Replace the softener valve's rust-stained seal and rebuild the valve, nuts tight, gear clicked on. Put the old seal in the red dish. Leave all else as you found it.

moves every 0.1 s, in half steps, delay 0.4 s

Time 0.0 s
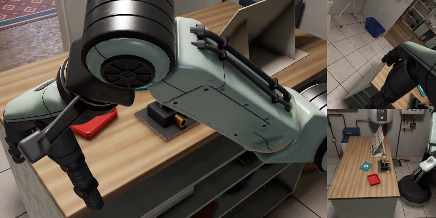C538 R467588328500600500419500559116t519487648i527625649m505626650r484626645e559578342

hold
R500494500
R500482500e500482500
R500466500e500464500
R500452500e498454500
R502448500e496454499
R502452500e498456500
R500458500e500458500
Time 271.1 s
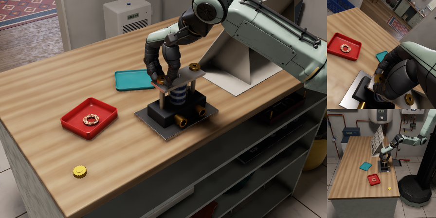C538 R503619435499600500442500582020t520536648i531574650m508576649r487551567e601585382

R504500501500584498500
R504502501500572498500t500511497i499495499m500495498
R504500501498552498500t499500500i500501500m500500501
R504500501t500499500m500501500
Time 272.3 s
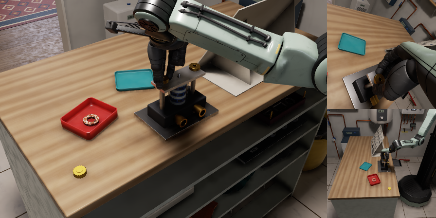C538 R503619435500600500521500598026t520532649i531576650m508577649r487551567e582578383

R498498500500430502500t500500501i500502500r500498506
R498498500500432502500m500501500r500499506
R500500500500434502500i500502500m500501500r500499507
R500498500500434502500r500499506
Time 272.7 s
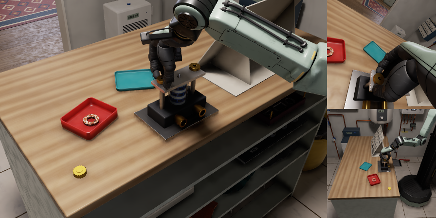C538 R503620435501600500462500593029t520531648i531578650m508579649r487551567e597584381

R500498500500434502500r500499505
R498498500500436502500r500499503
R498498500498436502500
R498496502498434502500r500500501
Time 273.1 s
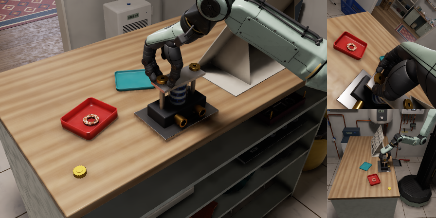C538 R503620435501600500422500562030t520531649i531580650m508580649r487550574e603586383

R500498502498430502500
R500498502500428502500
R498498502500426502500
R498498500498420500500
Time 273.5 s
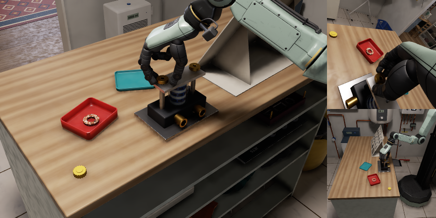C538 R503620435501600501403500524031t520531649i531581650m508581649r487548579e602585387

R498496502498416500500t500503500i500498500m500498500
R498496502498414500500t500505500i500496500m500496500
R498496500498418500500t500505500i500496500
R498496500498436500500t500505500i500495500m500501500
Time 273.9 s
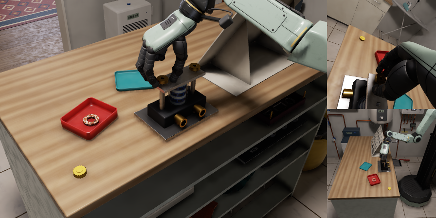C538 R503620435500600501404500472031t520531649i531581650m508581649r487549580e595580397

R500498500498462500500t499500500i500495500
R500498498500494500500i500498500
R498498500500522500500t500509497i499497499m500496499r500500499
R500500500500554500500t501519495i499494498m499491498r500500496
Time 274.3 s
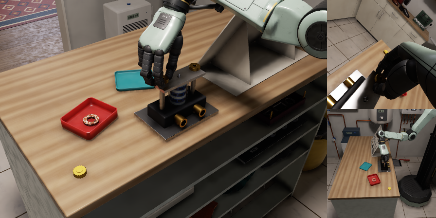C538 R503620435500600500445500417024t520535649i531577650m508578650r487549580e581570409

R500500500500576500500t502525492i498491496m499489496
R498498500502584502500t502523493i498490497r500500496
R498498500502584502500r500500497
R498498500502580502500i499489497m500490497r500500497
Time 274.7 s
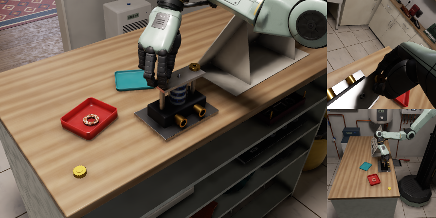C538 R503620435500600500452500412023t520535649i531575650m508579649r487549579e579568410

R498498502500576500500r500500497
R498498502500572500500r500501497
R500500502502568500500
R500498502502566500500r500501497
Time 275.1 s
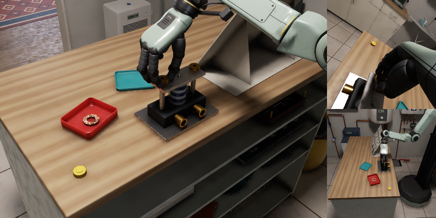C538 R503620435500600500411500455020t520538649i530575650m508578649r487549574e593579400

R500498502502564500500
R500500502502564500500
R500500502500562500500r500502499
R500498502500562500500
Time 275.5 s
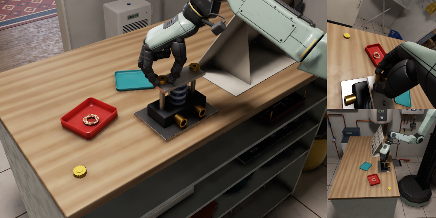C538 R503620435500600499400500509019t521538649i532574650m508577650r487550571e601584389

R500498502500564500500
R502500502500566498500
R501498504500568498500
R501498504500570498500
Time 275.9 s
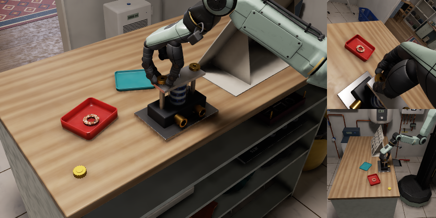C538 R503620435500600500416500555019t521538649i532574650m508577650r487550568e604586383

R504500503500574498500
R504498503500576498500
R504498503500580498500
R504500503498584498500
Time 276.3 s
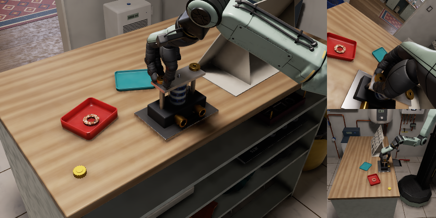C538 R503620435499600500453500588019t521537649i531574650m508577650r487552568e599585381

R504498503498574498500t500512497i499495498m500495498
R504498503499552496500t501500500i500501500m500499500
R506498503499530496500t500499500m500501500
R506500501498514498500
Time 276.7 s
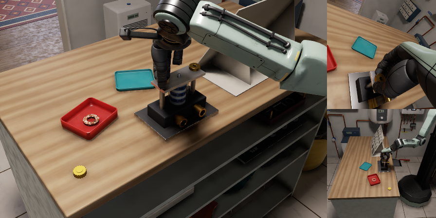C538 R502620435498600501509499600019t521537649i531574650m508577649r487552568e587580382

R504500499t501501499i500502500m500502500
Ri500502500m500502500
Rt500498499i500505500m500505500r500500501
Rt499497499i500505500m500503500r500498505
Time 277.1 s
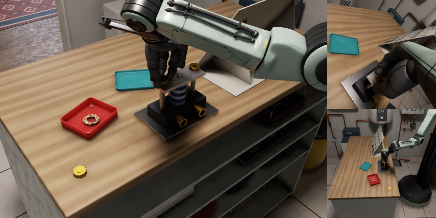C538 R502619435499600501546499589022t520535649i531574650m508577650r487552568e575574384

R502500500498490500500r500497508
R500500500498476500500t499499500i499502500m500499500r500497508
R500502498500452500500r500499506
R500502498500430500500
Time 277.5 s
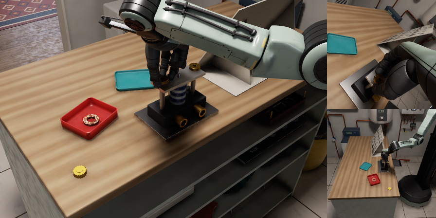C538 R503619435500600501550499587027t521533649i531577650m508580650r487552568e574573385

R502500498500420500500t500501500r500500502
R502500500500420502500
R502500500500422502500
R502500500500426502500
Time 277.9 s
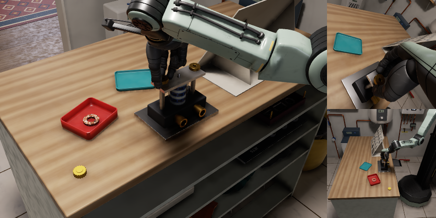C538 R503619435500600500531500595032t520530648i531581650m508581650r487548577e579576383

R500500500502432502500
R500502500500434502500
R502502500500434502500
R502500500500436502500
